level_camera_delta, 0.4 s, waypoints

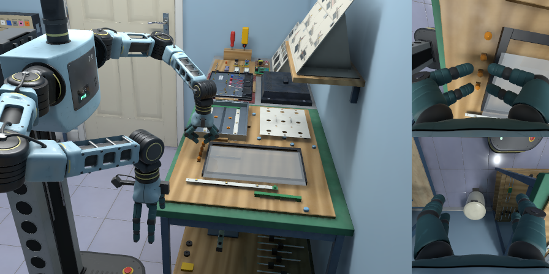R -133 663 774, 0 100 0, 11 0 99, 112, tips 19 -66 131, 19 66 131, -19 66 131, -19 -66 131. L -6 719 1295, -5 100 1, 100 5 2, 18, tips 19 17 109, 19 -17 109, -19 -17 109, -19 17 109. Base. Camera 777, 1 47 88, 100 -2 0

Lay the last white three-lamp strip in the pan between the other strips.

R500500500 L491500420497576498500t500500500i500500500m500500500r500501500
